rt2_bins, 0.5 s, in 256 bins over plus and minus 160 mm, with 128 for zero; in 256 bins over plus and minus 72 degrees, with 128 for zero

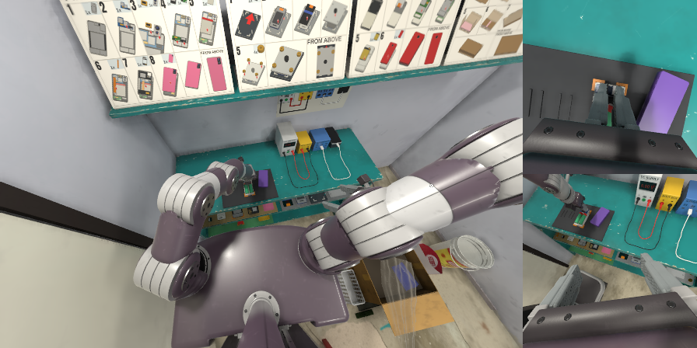R 238 -321 326, 58 36 -73, 55 -84 3, 94. L 524 8 47, 39 4 -92, 8 -100 -1, 13. Base. Camera 9 -11 931, 51 -7 -85, -13 -99 0

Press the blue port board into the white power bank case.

0 128 128 128 128 128 128 0 127 128 117 128 128 128 254 128 128 128
